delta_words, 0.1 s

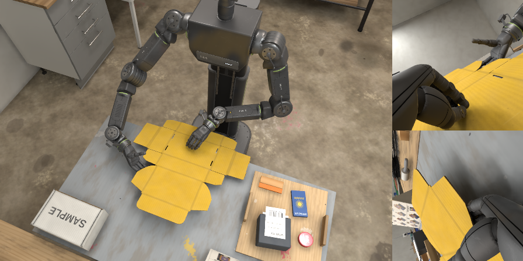R -235 1160 551, 88 -28 -38, -1 79 -61, 81, tips 13 -11 103, 18 91 103, 3 89 105, -11 90 102, -24 88 86. L -49 1223 678, -56 71 -43, 37 67 64, 0, tips 11 -37 102, 19 -42 105, 3 -42 105, -10 -42 102, -24 -44 92. Base. Camera 2109, -1 85 53, 100 1 0

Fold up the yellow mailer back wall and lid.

R up 1 away 1 tipaway 0t500500500i500500500m500500500r500500500l500500500 L left 1 down 20 near 3 tipaway 0 open 1t500500500i500502500m500501500r499501500l500500500 B500500500
